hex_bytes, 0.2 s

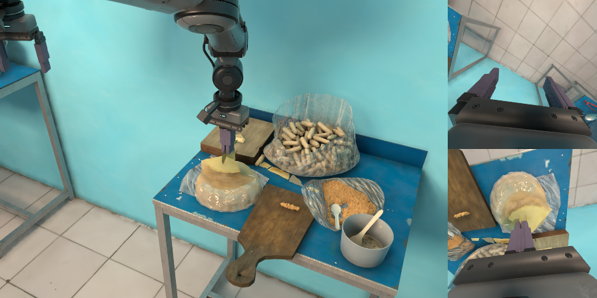R 10 604 881, 0 100 1, -88 0 47, 2. L -492 410 953, 0 100 0, -100 0 8, 94. Base. Camera 1470, 0 57 82, 100 0 0

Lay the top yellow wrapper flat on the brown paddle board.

7FB8027A7800800800FFF800800800800800800000800800800
